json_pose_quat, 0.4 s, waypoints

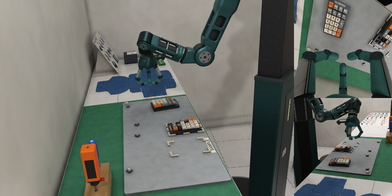R 404 216 167, 0 0 -100, -66 75 0, 25, tips 0 -21 137, 18 10 137, -18 10 136. Base. Camera -482 1188 663, 63 -67 -39, -75 -65 -9
{"arm": {"position": [0.404, 0.216, 0.167], "rotation": [0.001, 0.355, -0.935, -0.002], "gripper": 0.025, "thumb": [0.000, -0.021, 0.137], "index": [0.018, 0.010, 0.137], "middle": [-0.018, 0.010, 0.136]}, "base": [0.000, 0.000, 0.000]}

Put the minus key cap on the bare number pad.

{"arm": {"position": [0.555, 0.221, 0.228], "rotation": [-0.007, 0.162, -0.987, -0.004], "thumb": [0.000, -0.020, 0.137], "index": [0.018, 0.011, 0.137], "middle": [-0.018, 0.010, 0.137]}}
